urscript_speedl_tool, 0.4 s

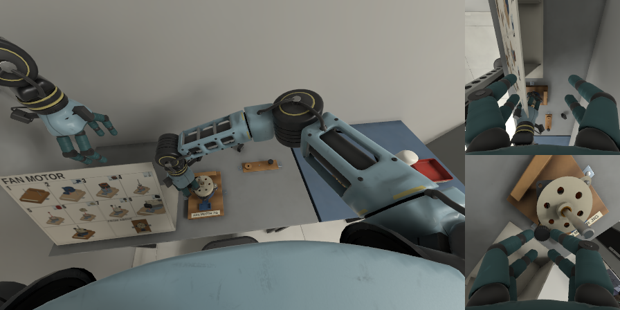R -170 545 207, -6 100 -6, 76 0 -65, 22, tips 18 -20 131, 19 19 131, -19 16 131, -19 -16 131. L -357 340 250, 0 100 0, -11 0 99, 77, tips 18 47 131, 19 -47 131, -19 -47 131, -19 46 131. Base. Head -8 57. Camera 1455, 0 84 54, 100 0 0

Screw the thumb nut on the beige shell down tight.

speedl(in_tool([0.017, -0.034, -0.001, 0.19, 0.01, 2.19]), a=5) # right
rq_move(245) # right
set_thumb([0.000, 0.018, -0.006]) # right
set_index([0.000, -0.032, -0.011]) # right
set_middle([0.000, -0.029, -0.011]) # right
set_ring([0.000, 0.029, -0.012]) # right
speedl(in_tool([0.000, 0.000, 0.000, 0.00, 0.00, 0.00]), a=5) # left
rq_move(79) # left
set_thumb([0.000, 0.000, 0.000]) # left
set_index([0.000, 0.000, 0.000]) # left
set_middle([0.000, 0.000, 0.000]) # left
set_ring([0.000, 0.000, 0.000]) # left
set_base([0.000, 0.000, 0.000])
set_head([0.00, 0.00])
